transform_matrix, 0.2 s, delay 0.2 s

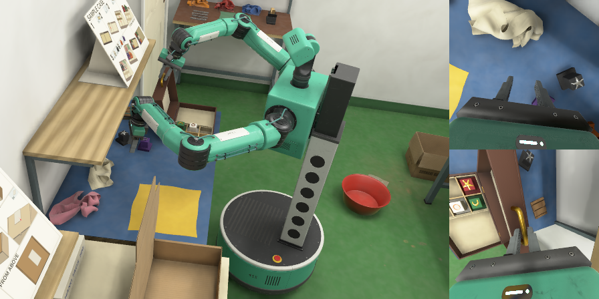R 653 97 1031, 33 11 -94, 89 29 35, 16. L 624 423 857, 18 13 -97, 62 -79 1, 48. Base. Camera -142 1690 2007, 22 -76 -61, -92 -36 13
right matrix: -0.312 0.889 0.334 0.653 0.950 0.293 0.109 0.097 -0.001 0.351 -0.936 1.031; gripper: 0.016
left matrix: 0.765 0.619 0.180 0.624 0.605 -0.786 0.131 0.423 0.222 0.009 -0.975 0.857; gripper: 0.048
base: 0.000 0.000 0.000

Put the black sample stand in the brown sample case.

right matrix: -0.312 0.889 0.334 0.653 0.950 0.293 0.108 0.097 -0.001 0.351 -0.936 1.031
left matrix: 0.636 0.756 0.154 0.678 0.739 -0.654 0.159 0.422 0.222 0.013 -0.975 0.854
